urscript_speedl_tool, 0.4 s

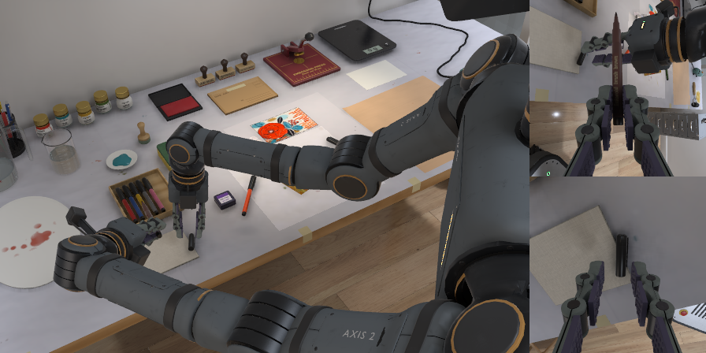R -204 918 889, -12 99 -1, 99 12 7, 27. L -236 775 749, 27 55 80, 52 -77 36, 9. Camera 975, -3 66 75, 100 5 0

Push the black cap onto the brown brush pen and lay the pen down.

speedl(in_tool([0.011, 0.007, 0.053, -0.01, 0.00, 0.01]), a=5) # right
rq_move(191) # right
speedl(in_tool([0.000, 0.000, 0.000, 0.00, 0.00, 0.00]), a=5) # left
rq_move(254) # left
